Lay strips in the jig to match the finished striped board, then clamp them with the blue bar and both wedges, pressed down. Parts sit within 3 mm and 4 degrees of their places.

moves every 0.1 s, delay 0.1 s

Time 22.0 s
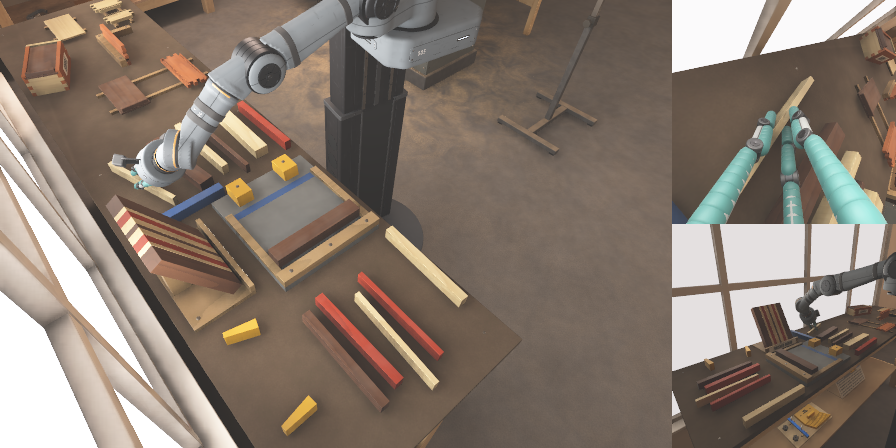C551 R373707453437568538442426534024e460627455

hold
hold
hold
R500492500
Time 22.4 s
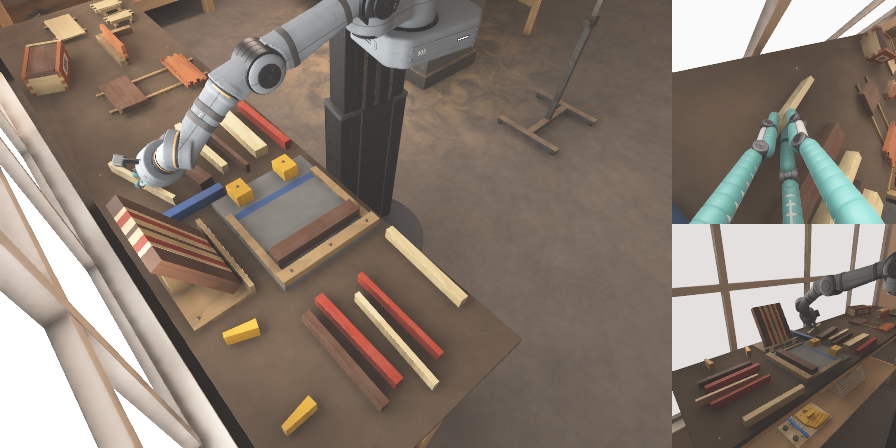C551 R373707453437568538442426534015e460627455

R500479500500500500506
R502465499
R506454499500499500500
R516455496501495500500
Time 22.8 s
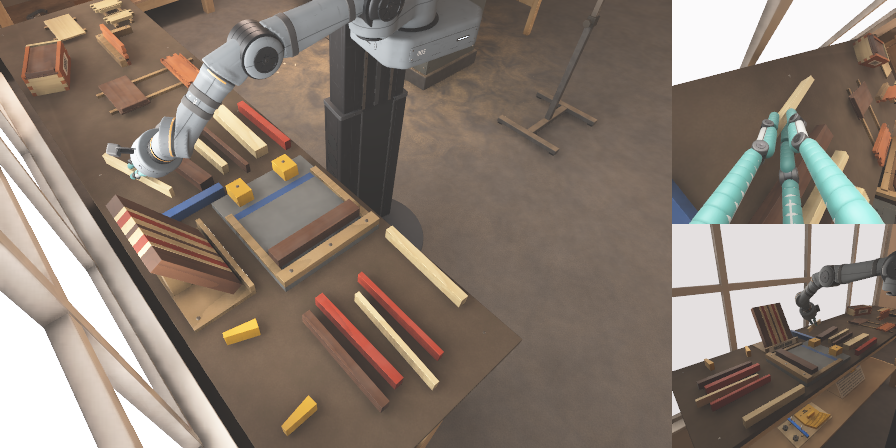C551 R373697453436568537442426534015e460617453

R530466492501491499500
R543480487501487499500
R551493485501484499500
R554500484501483499500
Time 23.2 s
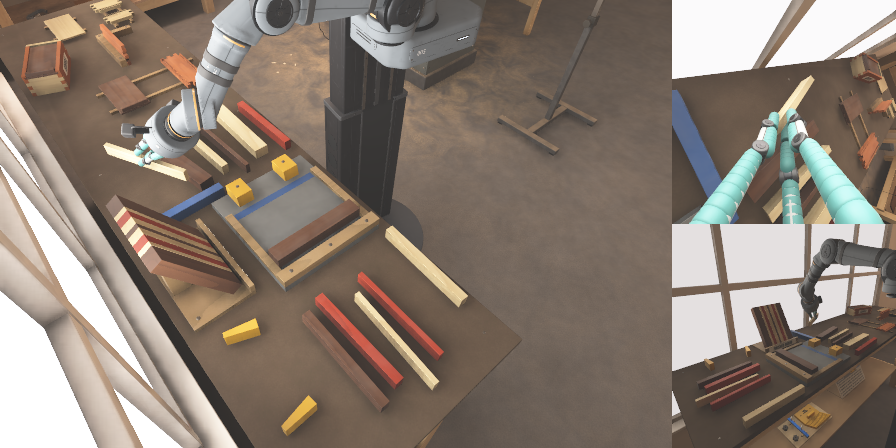C551 R387684449432568526436427524015e470593451

R554502484501483499500
R553502484501483498500
R552501484501483498500
R552501483500483499500
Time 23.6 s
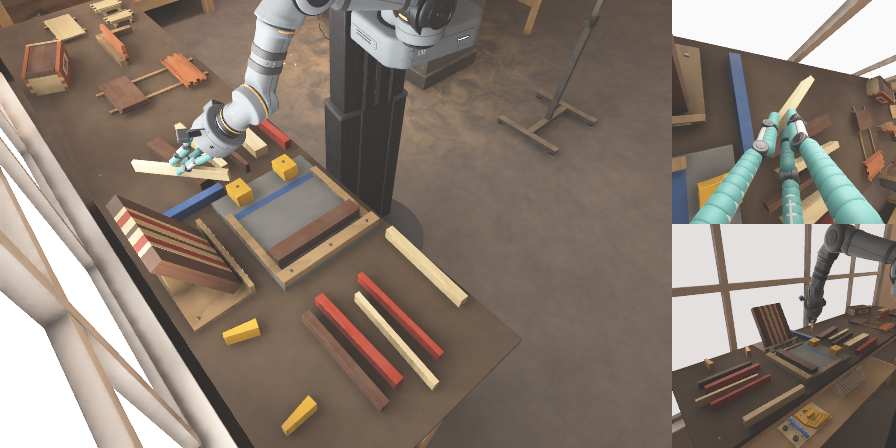C551 R410685442428569508431428506015e488584451

R552501483500483499500
R553501483501483499500e530488504
R553501483501483499500
R552502483500483498500
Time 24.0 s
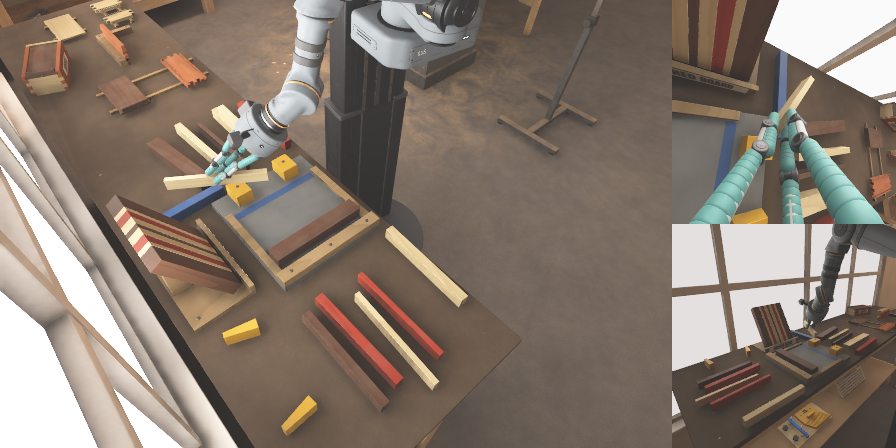C551 R433685435429570490431429488015e502579454

R552501483500482498500
R553501483500482499500
R553501482500482499500
R553501483500482499500
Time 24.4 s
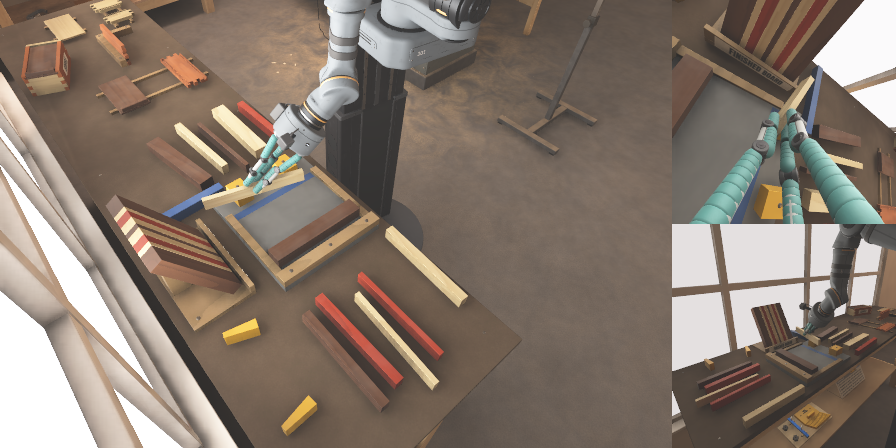C551 R456685428436571471435430471015e514576456

R554501483500482499500
R547506485500485499500
R536514488501488499500
R522519492500492499500
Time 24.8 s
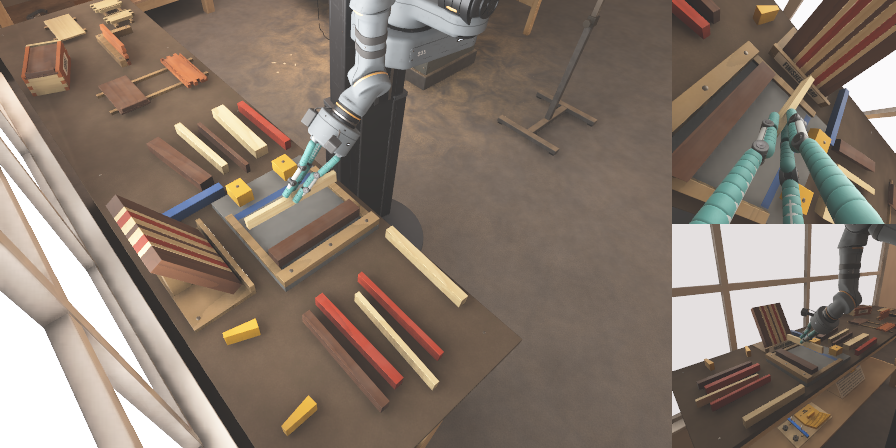C551 R478687421445572457443430456015e522575457

R510519496500496499500
R502514499500499500500
R500508500
R499504500
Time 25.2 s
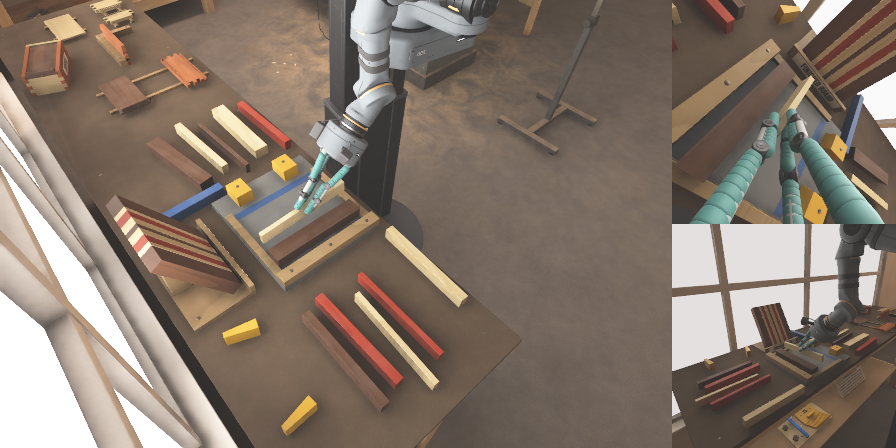C551 R482694420448572454445431453015e522582455

hold
hold
hold
hold
R501506501
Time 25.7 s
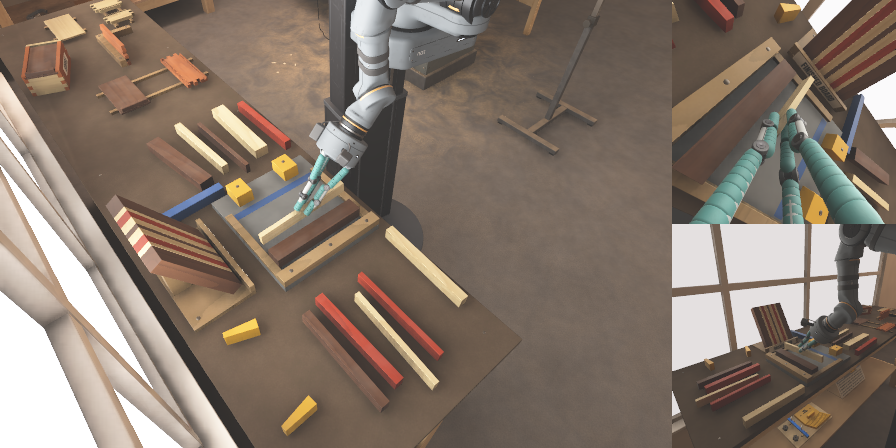C551 R481695420448572455445431453015e522583454

R502512501
R501512501
R500509500
R499506499
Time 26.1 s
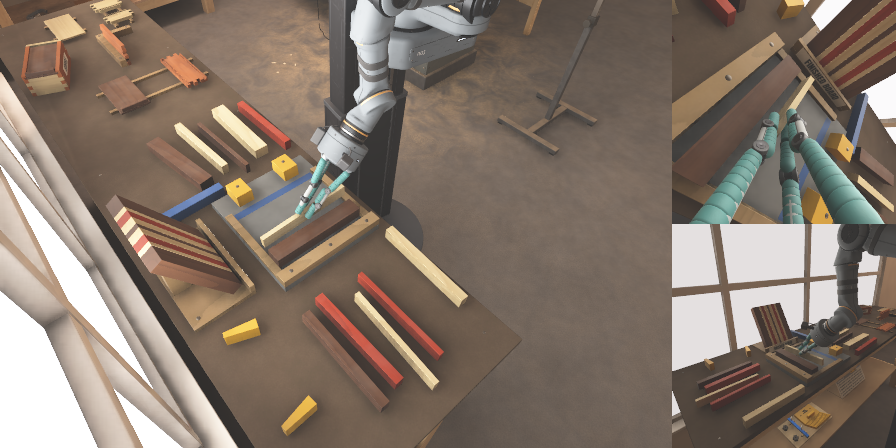C551 R482699420447572455445431453015e521586454

R498504498
R499504499499500501500
R500505500498500503500
R501505501497500503500
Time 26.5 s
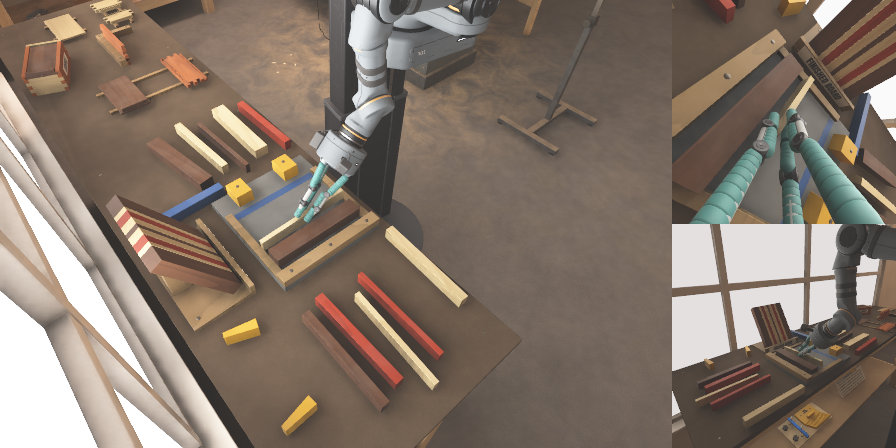C551 R481701419447572454445430454015e520589453

R501504501498500502510
R500502500499500501506
hold
hold
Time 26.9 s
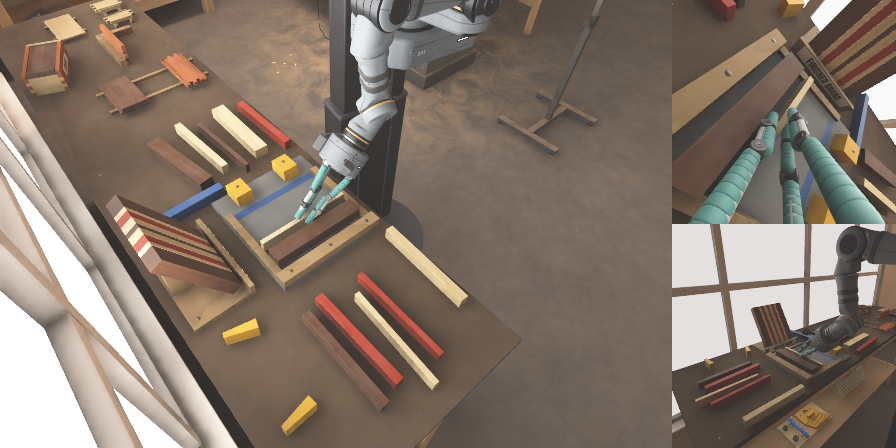C551 R482703420445568452448427456021e520593453

hold
hold
R499486501
R498473503500502500514
R494470515500507500500
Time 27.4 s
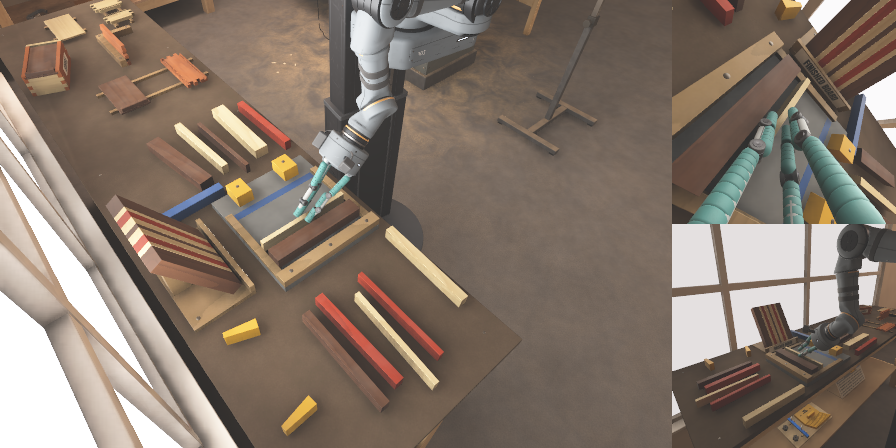C551 R481699420445568452448427456021e521591454

R489475528500513500500
R483485541500519499500
R480496549500523499500e494494508
R478500553500525500500
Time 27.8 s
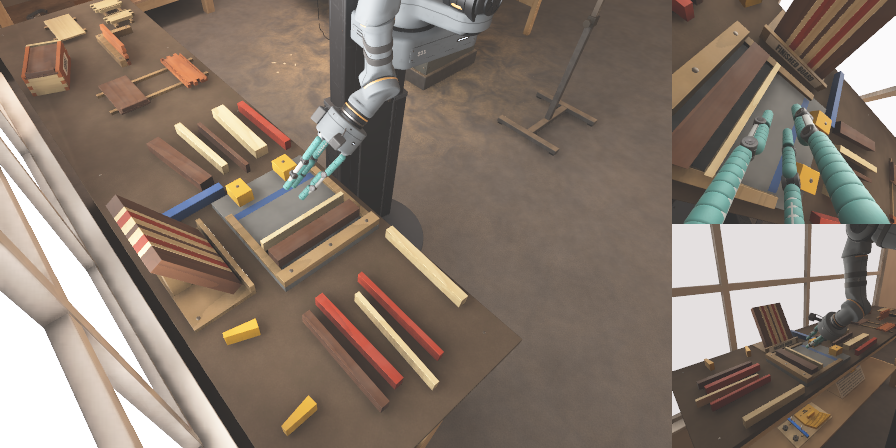C551 R476690433437569465439428468035e523580458

R478501555501526500500
R479501554501526500500
R479501555501526500500
R480501554500525499500
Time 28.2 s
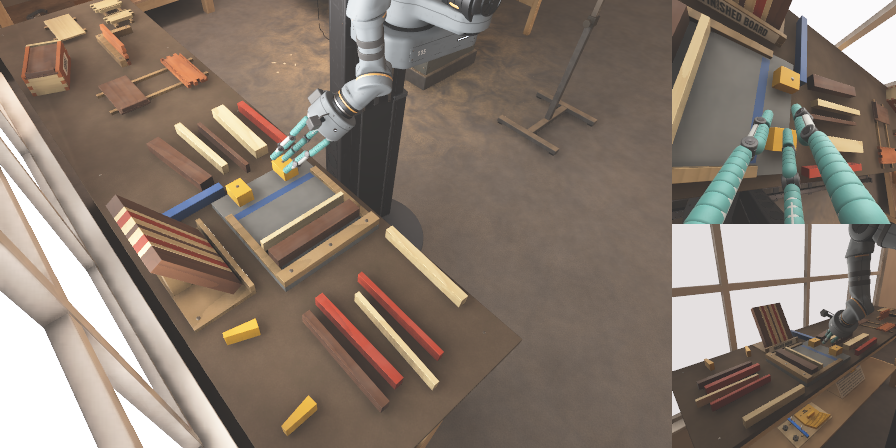C551 R467690456429570490431428492035e519580462

R479501554500525499500
R480501554501526500500
R481501553501525500500
R481500553501525499500
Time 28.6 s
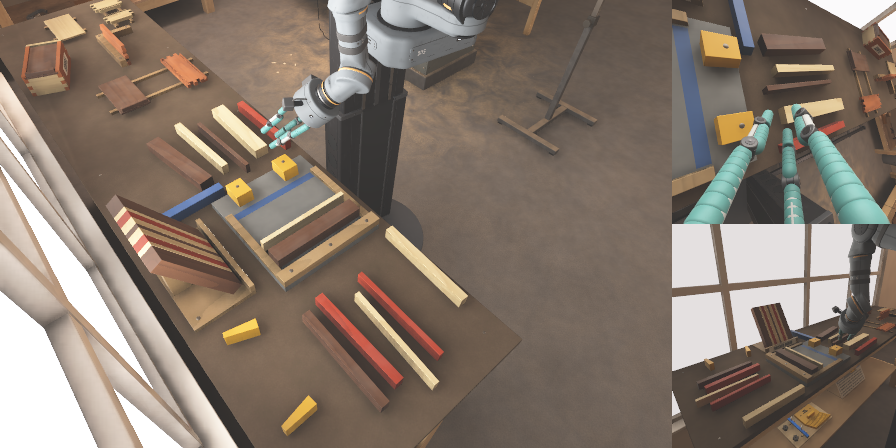C551 R458691479431570517432429518035e512580467

R480500554501525499500e469499511
R480501553500525500500
R481503552500525500500
R485507544501521500500
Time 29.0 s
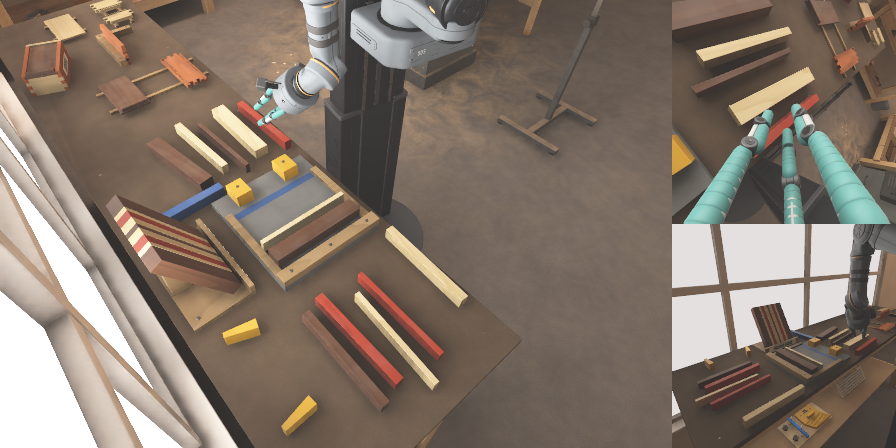C551 R449691502442571541443429541035e500580472

R489513534501516500500
R494516519500509500500
R497515508500504500500
R500510501
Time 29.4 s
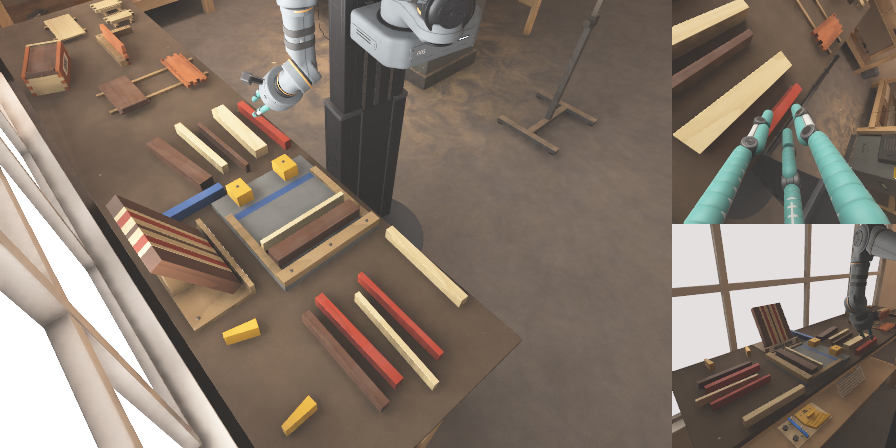C551 R445697514453571552452430552035e488586477

R501506500
hold
hold
R499500499
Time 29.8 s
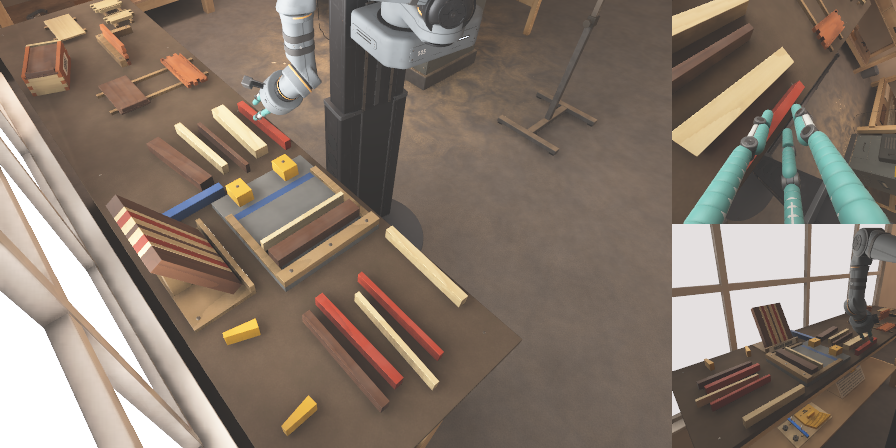C551 R445699514453571552452429552035e488588477

hold
R500502500
R500509499
R500517499499499499500
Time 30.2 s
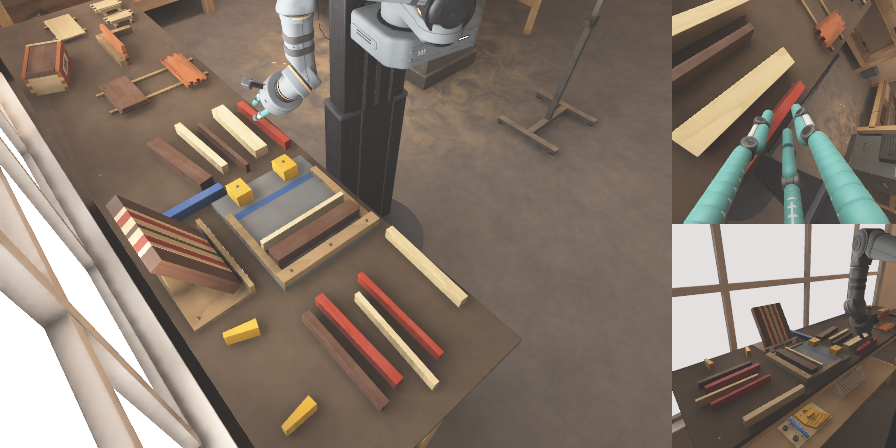C551 R445700514453571552452429552035e488588477

R500517499
R500513500
R500508499
R500505499
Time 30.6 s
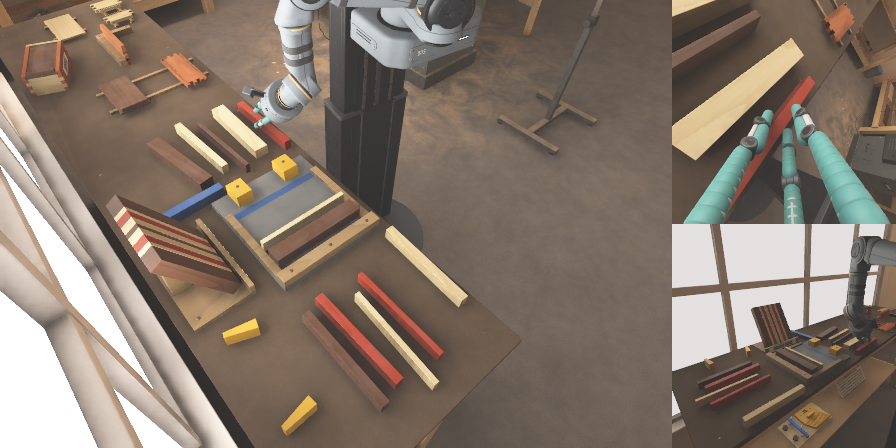C551 R445706514453572551451430552035e486594477

hold
R500500500
hold
hold
R500500500500500500486
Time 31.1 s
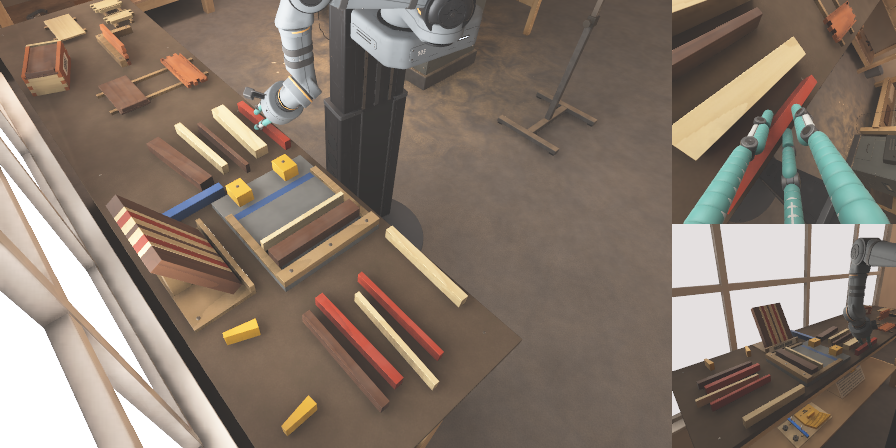C551 R445707514453572551451430552035e486595477

hold
hold
hold
hold
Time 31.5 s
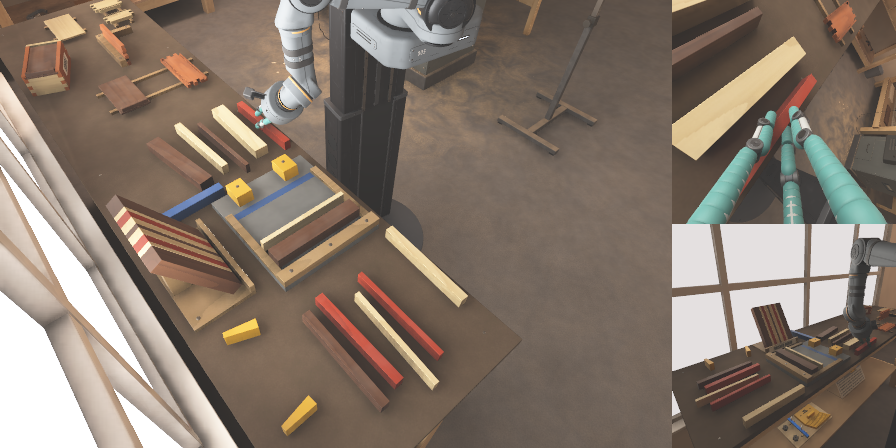C551 R445707514453572551451430552025e486595477

hold
R500497500
R500486500500500500507
R500473500
R502460498500499500500
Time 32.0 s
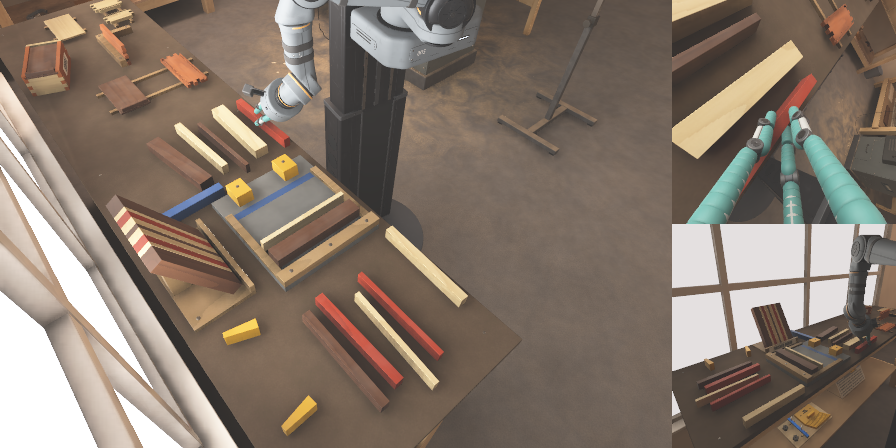C551 R445703514453572551451430552024e487593477

R503453493500497500500
R506461480500490500500
R510475466501484499500
R514488457501479499500
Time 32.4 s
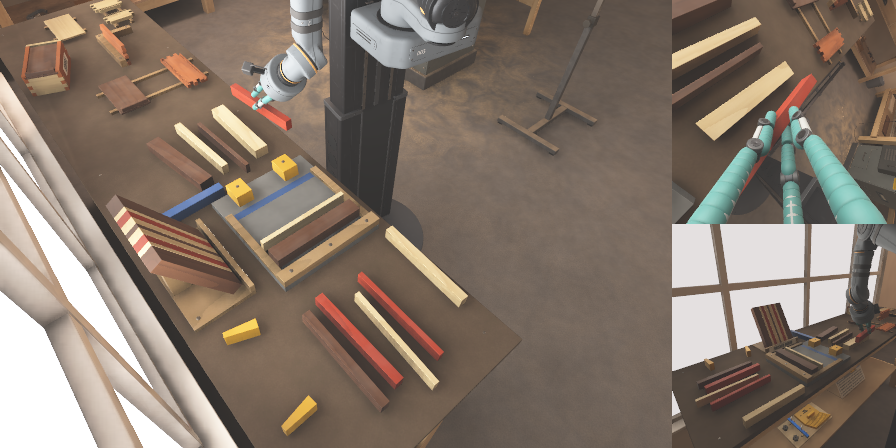C551 R447686508448572545445431547025e495576477

R515497453500477499500
R515501452500476499500
R515501452499476499500
R516501451499475499500
